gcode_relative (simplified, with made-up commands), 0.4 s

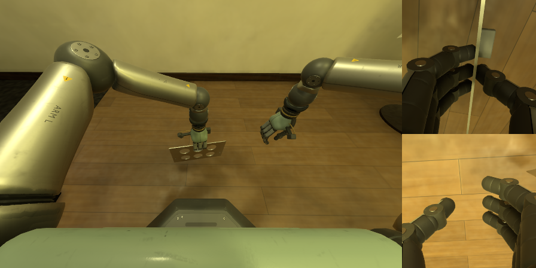R 498 -323 314, 0 2 -100, -2 100 2, 31, tips 0 -25 145, 23 23 147, 0 23 147, -23 23 147. L 511 10 223, -1 0 -100, 99 16 -1, 0, tips 0 14 142, 23 0 144, 0 0 144, -23 0 145. Base. Head 0 52. Camera 129 -1 809, 62 0 -79, 0 -100 0

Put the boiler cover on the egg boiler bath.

T1 G91 G1 X2.2 Y46.1 Z-23.0 A13.7 B0.1 C-0.9 S31.0
T2 G91 G1 X2.5 Y14.5 Z-0.5 A-0.1 B-0.5 C-30.1 S0.0
